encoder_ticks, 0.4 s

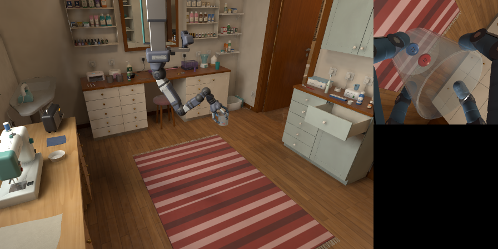R joints 26 26 114 0 -104 45, 469 -231 230, 53 -26 -81, 21 -89 41, 83, tips 0 -51 146, 47 -1 146, 0 47 146, -50 -1 146. Torso joints 282. Base. Camera -93 -1768 1036, 15 87 -47, 99 -17 0
2346,2340,3348,2051,864,2556,83,0,-51,146,47,-1,146,0,47,146,-50,-1,146,282,0,0,2048

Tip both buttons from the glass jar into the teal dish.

2346,2341,3347,2048,865,2559,68,0,-35,144,22,2,140,2,24,141,-23,0,140,282,-70,40,2018
